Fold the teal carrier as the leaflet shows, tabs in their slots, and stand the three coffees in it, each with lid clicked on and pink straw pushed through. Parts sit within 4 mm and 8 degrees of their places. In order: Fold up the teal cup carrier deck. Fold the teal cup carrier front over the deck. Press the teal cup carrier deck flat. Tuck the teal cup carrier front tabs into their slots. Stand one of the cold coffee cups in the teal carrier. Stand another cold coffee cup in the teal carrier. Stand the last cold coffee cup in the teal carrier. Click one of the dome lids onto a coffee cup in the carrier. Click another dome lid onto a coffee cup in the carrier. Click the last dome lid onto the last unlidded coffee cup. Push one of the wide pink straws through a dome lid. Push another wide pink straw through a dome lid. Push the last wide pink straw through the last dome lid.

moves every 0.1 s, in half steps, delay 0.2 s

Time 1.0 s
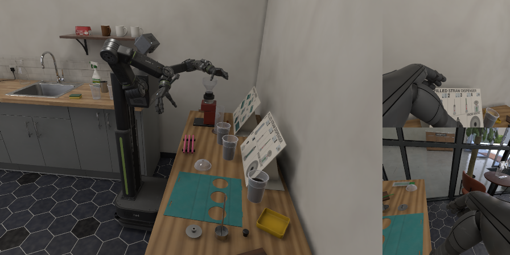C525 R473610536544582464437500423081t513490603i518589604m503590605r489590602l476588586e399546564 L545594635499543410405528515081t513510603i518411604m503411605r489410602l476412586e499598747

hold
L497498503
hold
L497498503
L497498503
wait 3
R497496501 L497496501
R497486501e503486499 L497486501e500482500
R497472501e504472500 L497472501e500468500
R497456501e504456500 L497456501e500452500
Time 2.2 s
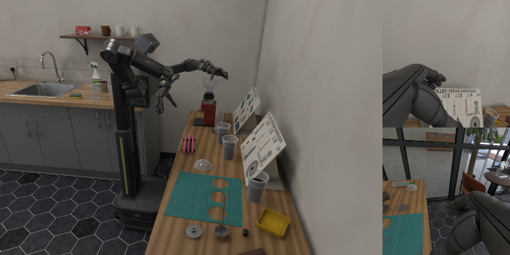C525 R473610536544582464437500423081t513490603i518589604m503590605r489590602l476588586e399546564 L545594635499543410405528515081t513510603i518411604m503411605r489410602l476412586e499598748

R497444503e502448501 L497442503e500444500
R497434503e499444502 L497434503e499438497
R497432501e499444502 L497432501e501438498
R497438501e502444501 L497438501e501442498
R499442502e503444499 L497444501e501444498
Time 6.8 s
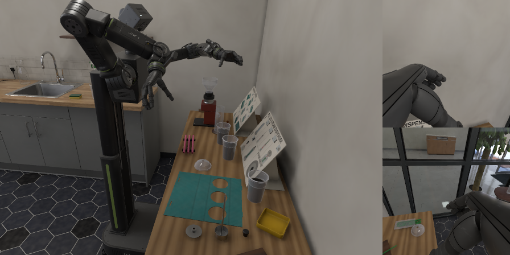C525 R475570446544582463436500423081t513490603i518589604m503590605r489590602l476588586e402506475 L547554545498543410405528515081t513510603i518411604m503411605r489410602l476412586e502558657

B514429500
B514430499
B513430499
B513432499
B513433500
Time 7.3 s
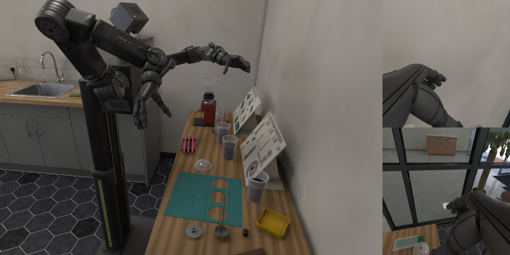C525 R475570409544582463436500423081t513490603i518589604m503590605r489590602l476588586e402506438 L548554507498543410405528515081t513510603i518411604m503411605r489410602l476412586e503558620

B513435500
B512438500
B511441499
B511443499
B510446499
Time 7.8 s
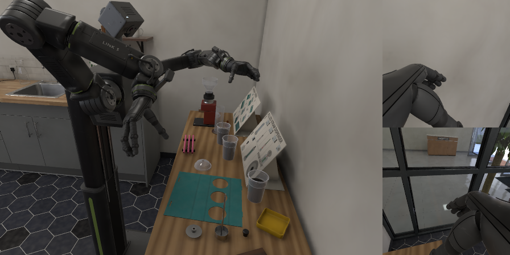C525 R476570374544582463436500423081t513490603i518589604m503590605r489590602l476588586e403506403 L549554472498543410405528515081t513510603i518411604m503411605r489410602l476412586e504558586

B510450500
B509454500
B508457500
B507461499
B507466499
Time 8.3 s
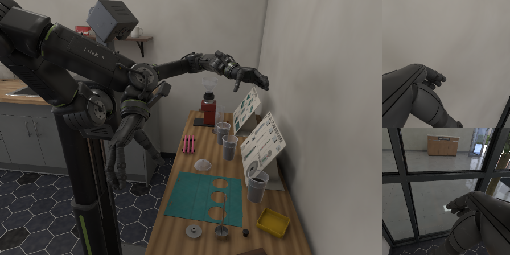C525 R476570346544582463436500423081t513490603i518589604m503590605r489590602l476588586e403506376 L550554445498543410405528516081t513510603i518411604m503411605r489410602l476412586e505558558

B506471500
B505475500
B504480500
B503485500
B502489500
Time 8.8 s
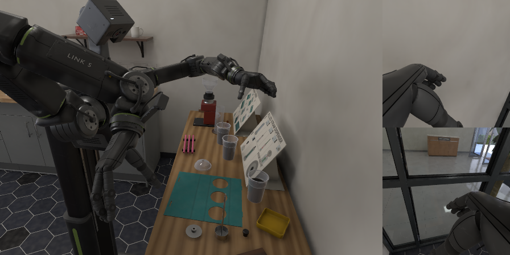C525 R477570329544582463436500423081t513490603i518589604m503590605r489590602l476588586e404506359 L550554427498543410405528516081t513510603i518411604m503411605r489410602l476412586e505558541

hold
hold
hold
hold
hold
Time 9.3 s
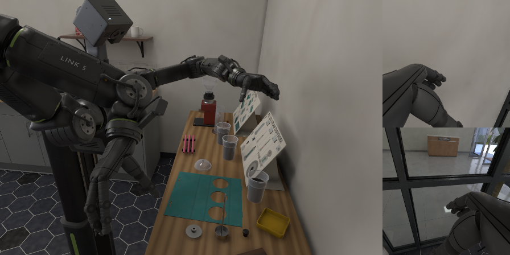C525 R477570324544582463436500423081t513490603i518589604m503590605r489590602l476588586e404506354 L550554422498543410405528516081t513510603i518411604m503411605r489410602l476412586e505558536

hold
hold
hold
hold
hold
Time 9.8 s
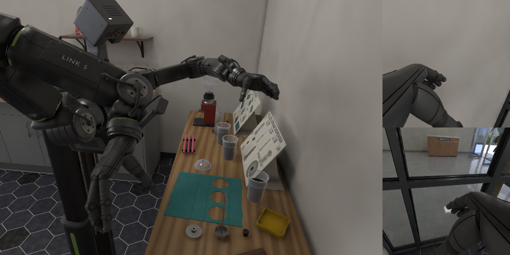C525 R477570325544582463436500423081t513490603i518589604m503590605r489590602l476588586e404506354 L550554423498543410405528516081t513510603i518411604m503411605r489410602l476412586e505558536

hold
Li499500500m500507500r500502500
Li497500500m500525495r500521501l501508504
Li496500500m501544478r501546487l503534504
Li496500500m502543461r502550465l506552486
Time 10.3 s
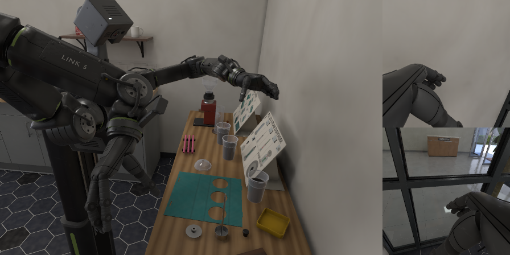C525 R477570325544582463436500423081t513490603i518589604m503590605r489590602l476588586e404506354 L550554423498543410405528516081t513510603i518411604m503412605r489410602l476412586e505558536

Lm501525464r502533455l505543464
Lm501508480l503521463
Lm500502493l500503477
Lm500501498r500500496l500500494
Rt501500500i500501500 Ll501500498
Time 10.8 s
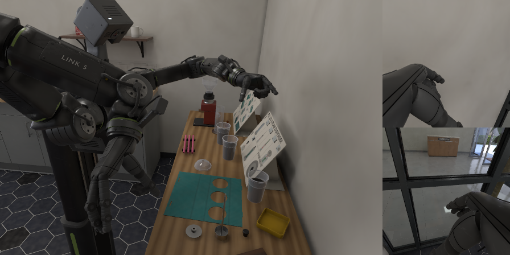C525 R477570325544582463436500423081t513490603i518589604m503590605r489590602l476588586e404506354 L550554423498543410405528516061t513511603i513411604m505463565r492467560l482468559e505558536

Rt517510502i501506498m500503500r500501500 Ll500500499
Rt542535496i502514493m500511497r499507497l499502499 Ll500500499
Rt549560481i504526483m500527491r498513494l496506495
Rt528575465i504524482m500532484r497525486l493511491 Ll500499499
Rt495566463m500521488r497521487l492512489
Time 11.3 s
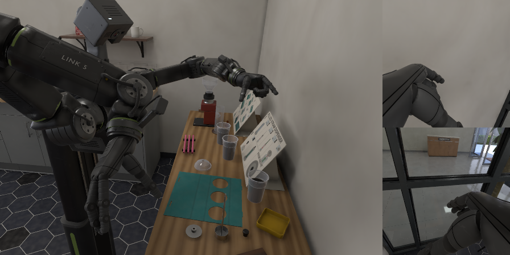C525 R477570325544582463436500423081t532500605i519595602m503594605r489592602l476588586e404506354 L550554423498543410405528516061t513511603i513411604m505464563r492467556l482468551e505558536

Rt481541476m500511491r498516487
Ri500503497m501506494
Rt492506497i500502497r499504495
R497500501t496502499i500502497l499502497 L499502502t500497501i500508501
R498508499503496503500m500501499l499500500 L502514505503504497500t500492501i500513495
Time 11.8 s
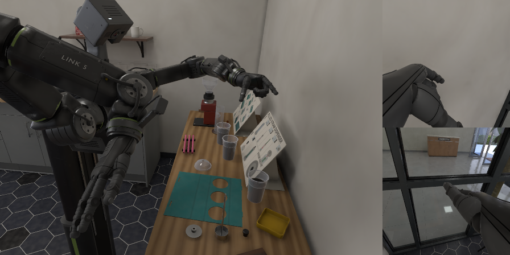C525 R477570325544582463436500423025t551585564i522619584m503626588r486620584l468601575e404506354 L550554423498543410405528516061t513511603i513411604m505464563r492467556l482467550e505558536

R498518495508490506500 L509534510507508494500t500489497i500515489
R500536491514482513500l499502497 L519562517513516490500t500489492i500512487
R499548487518476514500 L525584522519522487500t500489487i501510492
R501552487519476517500l500502497 L527590523520522485500t500490489i500503497e491458500
R500548489518476514500 L527584523517520486500t500490493i500503499e497474497
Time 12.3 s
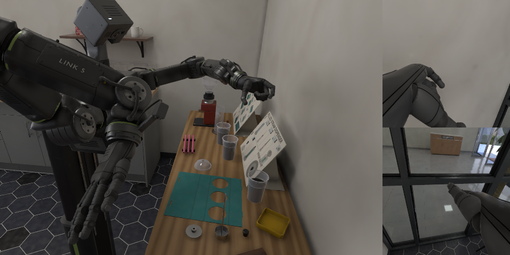C525 R477573324543585468439501421024t546587563i522619584m504629586r485621582l467601574e403508352 L552559424495546411407530521040t513499601i513429595m505464563r492467556l482467550e505558537

R499546493516478514500 L527578523517518486500t500496498i500502500e505526498
R500552496517474516500 L528588525520520485500t500496499
R503562497519470517500 L528604530522526484500t500497499i500503499m500500499r500499499
R506568501521464518500 L522616534525528483500t500499500i500501500
R505572502521462518500 L514622537526530481500t500499500i500503499
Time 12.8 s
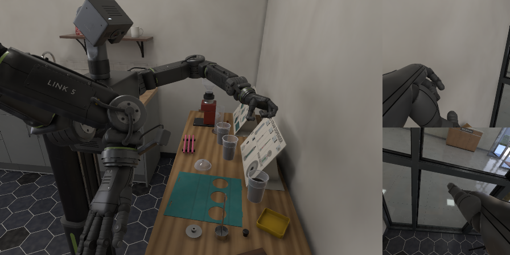C525 R477584322537592487454506411024t547587563i522619584m504629586r485621582l467601574e402514345 L558578429488559420415535539025t513487591i513435592m505464563r492467556l482467550e505559537

R504574506521460518500 L499622537525530478500i500499500
R502574510519460517500e518532464 L488624538525530478500m500500501e490568498
R504574515520460515500e522534466 L480624539527530479500
R507572518518460514500 L480624539526530481500
R507572523519458513500 L480624539526530481500
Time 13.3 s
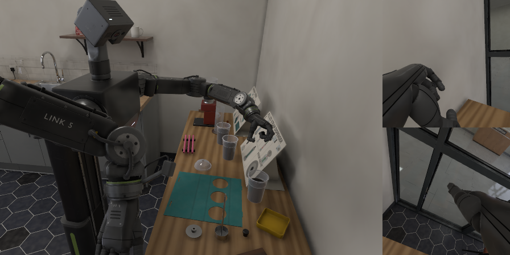C525 R479600323524596510479516404024t547587563i522619584m504629586r485621582l467601574e404522337 L560604436481574436430536562022t513485590i514437591m505464562r492466555l482467550e505582537

R508570526517456512500 L480622539526530481500
R509570530515456511500 L478624540529530480500
R508568532515456511500 L473622541529530480500e492532492
R508568536514456508500l500499500 L464618541526530481500e490528498
R507566538514456508500 L455614543526530481500
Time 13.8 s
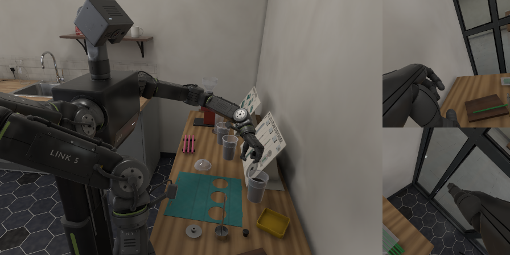C525 R480615328508596528507527404024t547587563i522619583m504629586r485621582l467602574e408530331 L557631445481587455451531581022t513485590i514436591m505464563r492466555l482467550e502592536

R507566543513456506500 L444612543526530481500
R508564545513456506500l499503496 L438608542527530479500
R510562548511454505500i500502497 L431608542528530482500
R509560550512454503500 L431606542528530482500e482518512
R508558552512454503500 L433604543526528481500e485516509
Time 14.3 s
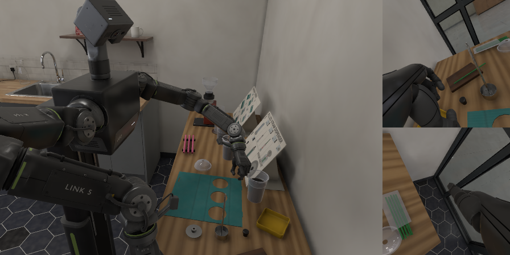C525 R482630337491592537535538414025t547587563i522619583m504629586r485621582l467600576e413542324 L548656454487596476474520595022t513485590i514436591m505464563r492466555l482467550e499598537

R508556552512454503500 L437600540523526482500e486516507
R508554556511454500500 L447580531519522487500
R506552555509454500500 L459558523516516489500
R505550557510454498500 L476532514510510493500
R505550557507454499500e490652517
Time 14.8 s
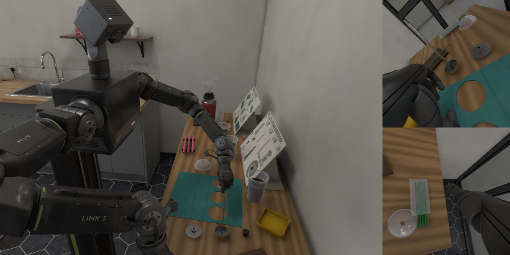C525 R484642347475589539560546434024t547587563i522619583m504629586r485621582l467601574e416561319 L535678463498600496495504600022t513485590i514436591m505464563r492466555l482467550e495602540

R506548562508454497500e509608519
R507546564508452497500e521580518 L499500502
R506544566508452497500e520572520
R506542566507454494500e524560519
R503538567507454494500e527550518
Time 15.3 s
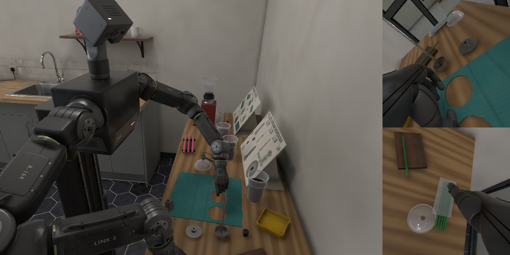C525 R485653359464587534578548461024t547587563i522619583m504629586r485621582l467601574e414590322 L532682465500600500500500600022t513485590i514436591m505464563r492466555l482467550e494603540

R503536567508454492500e527546518
R501534566506454492500
R501534566506454492500l500499500
R501532566506454492500
R501530568506454492500
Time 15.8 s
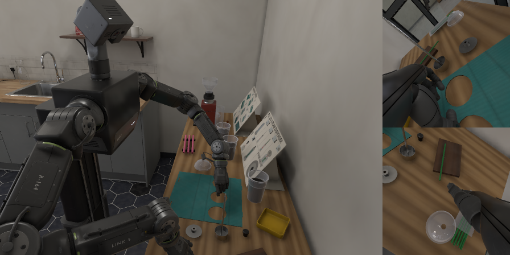C525 R486662373457587524588546493025t547587563i522619583m504629586r485621582l467602574e419601326 L532682465500600500500500600022t513485590i514436591m505464563r492466555l482467550e494603540

R499528567505454489500l500503496
R499526567505454489500
R499526567505454489500
R499524567506454487500
R496522568506454487500
